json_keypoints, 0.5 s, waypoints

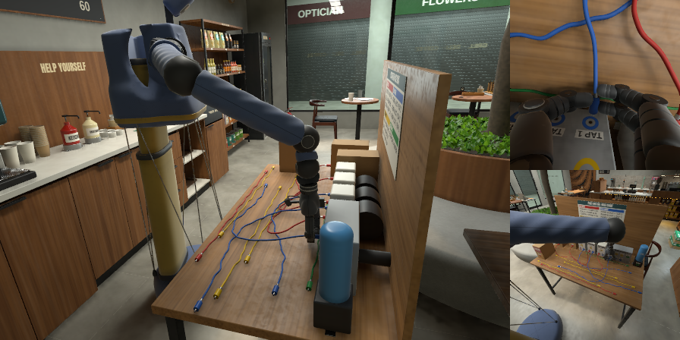R 679 -785 33, 7 -2 -100, 21 98 -1, 5, tips 0 -15 157, 15 11 161, -15 15 161. Base. Camera 543 -1743 637, -5 94 -34, 100 4 -5
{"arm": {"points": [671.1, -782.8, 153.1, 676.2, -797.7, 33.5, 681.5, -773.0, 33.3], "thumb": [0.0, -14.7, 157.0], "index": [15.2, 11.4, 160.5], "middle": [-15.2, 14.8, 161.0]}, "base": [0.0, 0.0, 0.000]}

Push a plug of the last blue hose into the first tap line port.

{"arm": {"points": [679.7, -786.9, 152.6, 685.5, -799.4, 32.9, 689.7, -779.8, 32.8], "thumb": [0.0, -1.0, 149.4], "index": [15.2, -1.7, 152.8], "middle": [-15.2, 0.3, 152.9]}, "base": [0.3, -0.1, 0.000]}
